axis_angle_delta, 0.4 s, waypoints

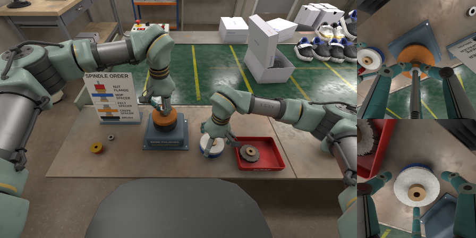R 439 -141 830, 0 0 -100, -1 100 0, 114, tips 0 -65 146, 56 33 147, -56 32 147. L 510 57 960, 0 0 -100, -1 100 0, 18, tips 0 15 146, 16 -10 146, -15 -9 146. Base. Head 0 50. Camera 104 -1 1384, 64 0 -77, 0 -100 0

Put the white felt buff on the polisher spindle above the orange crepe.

right position: 0.0 0.0 0.0; gripper: 9.1; thumb: 0.0 1.3 0.0; index: -1.0 -0.6 0.0; middle: 1.0 -0.6 0.0
left position: 0.0 0.0 0.0; rotation: 0.05 0.18 -0.98 0.2; gripper: 0.5; thumb: 0.0 -0.2 0.0; index: -0.2 0.2 -0.1; middle: 0.2 0.1 -0.1
base: 0.0 0.0 0.0
head: 0.0 -0.1
